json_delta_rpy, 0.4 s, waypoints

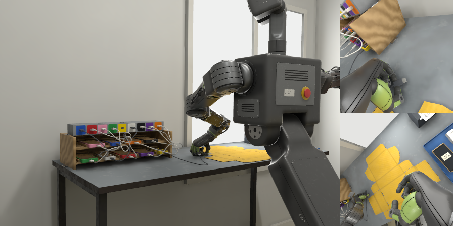R 471 -421 265, -3 91 -41, 55 -33 -77, 8, tips 17 30 107, 18 64 108, 6 44 74, -10 40 66, -21 39 59. L 552 -37 -5, 16 -7 -98, -43 -91 -1, 4, tips 18 -32 106, 19 -59 108, 6 -44 72, -10 -40 63, -21 -39 57. Base. Camera -830 940 303, 86 -50 -5, -50 -87 1

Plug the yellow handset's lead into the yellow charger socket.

{"right": {"position": {"x": 0.9, "y": 0.7, "z": -0.9}, "rotation": {"roll": -0.4, "pitch": 0.2, "yaw": -0.3}, "thumb": {"thumb_x": 0.0, "thumb_y": -0.1, "thumb_z": 0.0}, "index": {"index_x": -0.5, "index_y": -0.5, "index_z": 0.2}, "middle": {"middle_x": -0.1, "middle_y": 0.2, "middle_z": 0.3}, "ring": {"ring_x": -0.1, "ring_y": 0.0, "ring_z": 0.1}, "little": {"little_x": 0.5, "little_y": 0.2, "little_z": -0.2}}, "left": {"position": {"x": 1.0, "y": 1.7, "z": 12.0}, "rotation": {"roll": 0.1, "pitch": 0.0, "yaw": 0.1}, "grip": 0.00, "thumb": {"thumb_x": 0.3, "thumb_y": -8.4, "thumb_z": -3.5}, "index": {"index_x": 2.0, "index_y": 10.0, "index_z": -5.6}, "middle": {"middle_x": 0.0, "middle_y": -0.1, "middle_z": -4.9}, "ring": {"ring_x": 0.1, "ring_y": 0.0, "ring_z": -4.6}, "little": {"little_x": 0.5, "little_y": -0.3, "little_z": -3.0}}, "base": {"forward": 0.1, "left": 0.1, "turn_left": 0.0}}
